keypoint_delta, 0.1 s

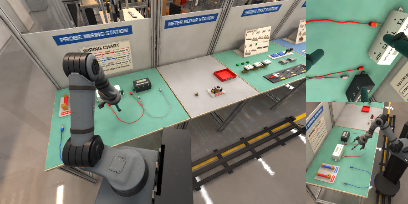R -274 716 611, -13 86 50, -99 -15 0, 128. Base. Camera 859, 0 76 65, 100 0 0

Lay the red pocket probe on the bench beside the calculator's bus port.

R503525497463522487485454533 B500500500
